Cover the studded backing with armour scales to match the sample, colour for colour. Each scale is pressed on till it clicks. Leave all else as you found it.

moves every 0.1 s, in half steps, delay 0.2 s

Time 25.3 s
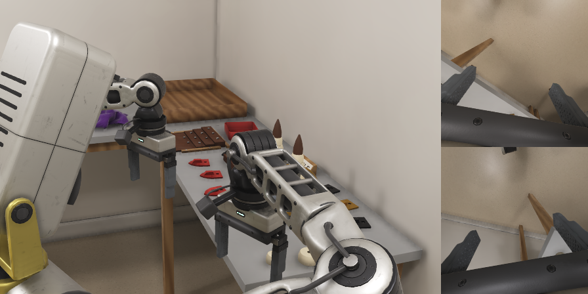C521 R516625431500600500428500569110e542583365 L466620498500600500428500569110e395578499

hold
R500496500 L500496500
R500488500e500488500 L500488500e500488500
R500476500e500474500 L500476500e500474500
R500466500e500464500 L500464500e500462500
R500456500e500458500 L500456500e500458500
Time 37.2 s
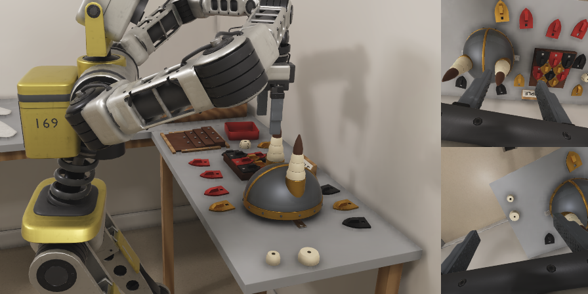C521 R527581495500600500486500599110e507539427 L525588574500600500479500598049e474537625

L461598464500484500500e517522498
L461600464498484500500e525528491
L461598463498484500500e529528488
L461598463500484500500e535528481
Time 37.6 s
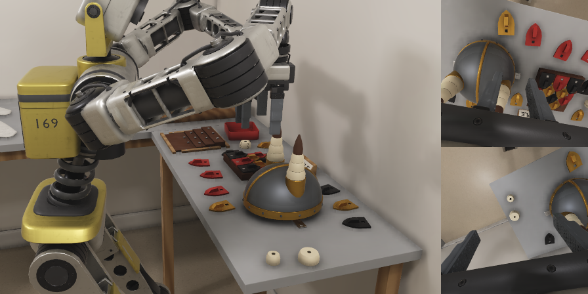C521 R527581495500600500486500599110e507539427 L516609566500600501467499595036e477541626

L464598461500484500500e541530474
L466598459498484500500e544536469
L472588463498484500500
L477576468500486500500
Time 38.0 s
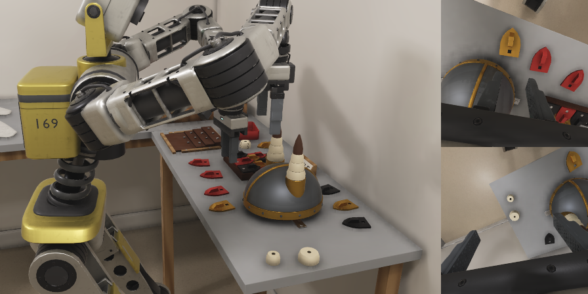C521 R527581495500600500486500599110e507539427 L508631558500600500456500590036e485548622

L483558476500490500500
L490540481500494500500
L496520491
hold
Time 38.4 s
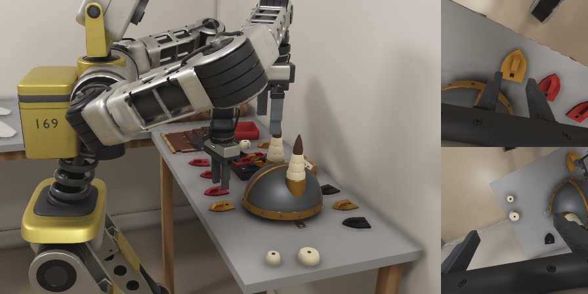C521 R527581495500600500486500599110e507539427 L503646551500600500448500586036e493556615

hold
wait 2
L501522506500504500500
L502542511500506500500
L502544509
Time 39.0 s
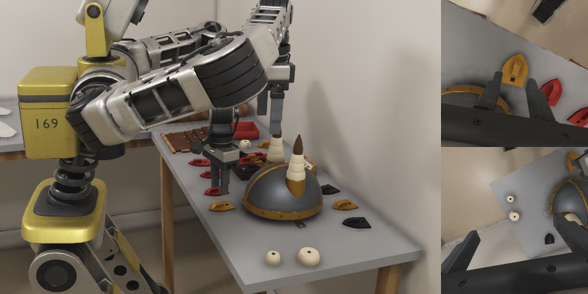C521 R527581495500600500486500599110e507539427 L503647551500600500448500585036e494558613

L501532504500502500500
L500518500
hold
hold
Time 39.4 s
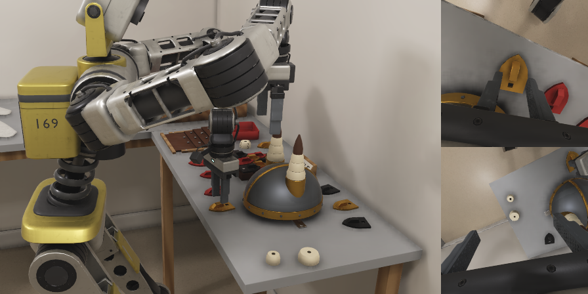C521 R527581495500600500486500599110e507539427 L503656552500600500451500587036e495563613

hold
L500502500
L500506500e503496497
L500508500
L500508500
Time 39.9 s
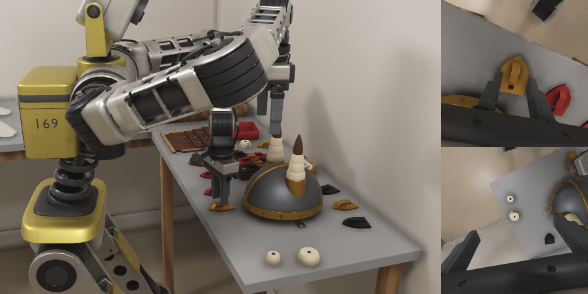C521 R527581495500600500486500599110e507539427 L504657552500600500451500587036e495564613

L500510500
L500510500
L500510500
L500508500
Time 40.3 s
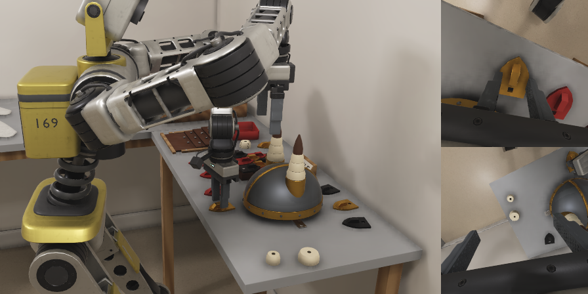C521 R527581495500600500486500599110e507539427 L504659552500600500451500587036e496564612

L500508500
L500510500
L500500500
hold
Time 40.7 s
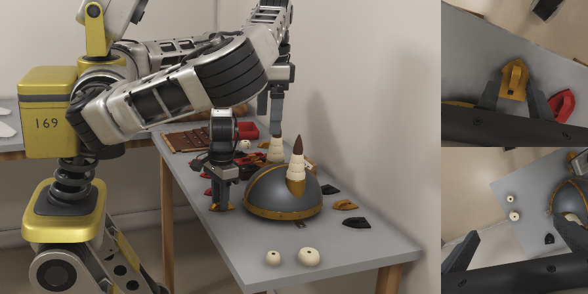C521 R527581495500600500486500599110e507539427 L504660552500600500451500587036e496565612

hold
hold
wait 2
L500500500500500500464
hold
